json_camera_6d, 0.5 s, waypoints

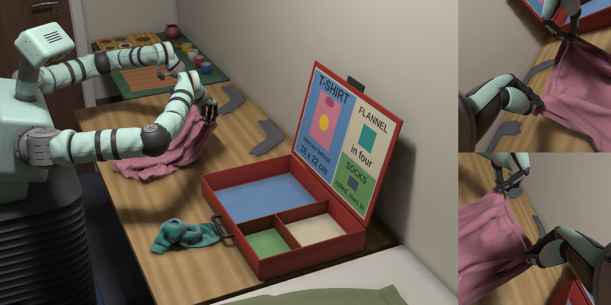R -69 -102 2040, 0 86 50, 67 -37 64, 0, tips 12 33 105, 18 42 106, 3 40 105. L -131 -182 2171, 0 86 50, -100 -3 5, 0, tips 11 -41 102, 17 -35 103, 2 -43 107. Base. Camera 1882, -2 -86 -51
{"right": {"position": [-0.069, -0.102, 2.040], "rotation": [-0.743, -0.338, 0.577, 0.669, -0.373, 0.643], "gripper": 0.000, "thumb": [0.012, 0.033, 0.105], "index": [0.018, 0.042, 0.106], "middle": [0.003, 0.040, 0.105]}, "left": {"position": [-0.131, -0.182, 2.171], "rotation": [-0.061, 0.503, -0.862, -0.998, -0.026, 0.055], "gripper": 0.000, "thumb": [0.011, -0.041, 0.102], "index": [0.017, -0.035, 0.103], "middle": [0.002, -0.043, 0.107]}, "base": [0.000, 0.000, 0.000]}

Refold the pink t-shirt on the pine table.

{"right": {"position": [-0.018, -0.057, 2.089], "rotation": [-0.715, -0.386, 0.583, 0.694, -0.293, 0.657], "gripper": 0.000, "thumb": [0.019, 0.073, 0.080], "index": [0.014, 0.014, 0.089], "middle": [0.004, 0.027, 0.096]}, "left": {"position": [-0.079, -0.138, 2.222], "rotation": [-0.018, 0.475, -0.880, -0.997, -0.074, -0.020], "gripper": 0.000, "thumb": [0.018, -0.071, 0.081], "index": [0.014, -0.016, 0.089], "middle": [0.005, -0.026, 0.096]}, "base": [0.000, 0.000, 0.000]}
